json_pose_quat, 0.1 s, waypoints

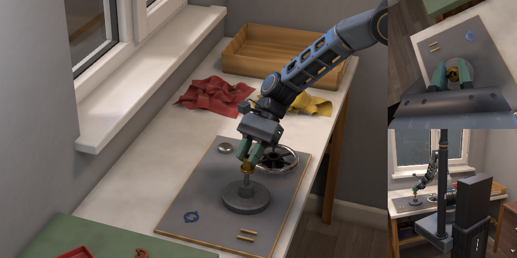R 549 -70 147, 43 60 -68, 82 -57 1, 23. Base. Camera 649 1196 1018, 2 -85 -53, -100 -2 -1
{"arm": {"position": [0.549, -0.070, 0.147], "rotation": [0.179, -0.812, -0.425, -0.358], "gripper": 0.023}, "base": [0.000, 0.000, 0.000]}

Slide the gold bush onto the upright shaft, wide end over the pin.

{"arm": {"position": [0.551, -0.070, 0.146], "gripper": 0.012}, "base": [0.001, 0.000, 0.000]}
